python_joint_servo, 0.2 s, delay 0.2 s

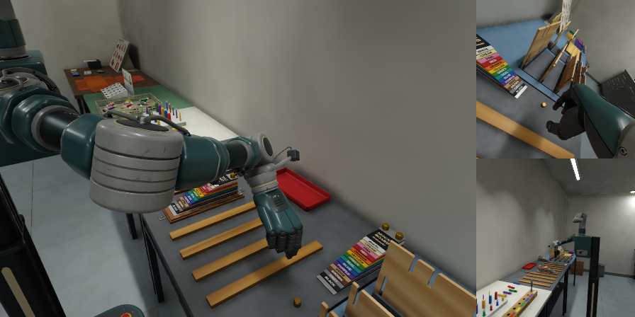R joints 100 73 -121 104 -124 91 -52, 457 -459 118, 0 -1 -100, -2 -100 1, 14, tips 15 27 125, 15 67 126, 7 43 75, -10 40 66, -21 39 60. Torso joints 771. Base. Camera 119 -808 598, 47 74 -47, 85 -53 0
arm.servo_j([1.745, 1.273, -2.108, 1.824, -2.162, 1.587, -0.909])
arm.gripper.move(0.014)
arm.move_thumb(0.015, 0.027, 0.125)
arm.move_index(0.015, 0.067, 0.126)
arm.move_middle(0.007, 0.043, 0.075)
arm.move_ring(-0.010, 0.040, 0.066)
arm.move_little(-0.021, 0.039, 0.060)
torso.move(0.771)
base.move(0.000, 0.000, 0.000)

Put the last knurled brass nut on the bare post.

arm.servo_j([1.639, 1.327, -2.143, 1.692, -2.242, 1.393, -0.965])
arm.move_thumb(0.015, 0.026, 0.125)
arm.move_index(0.014, 0.067, 0.126)
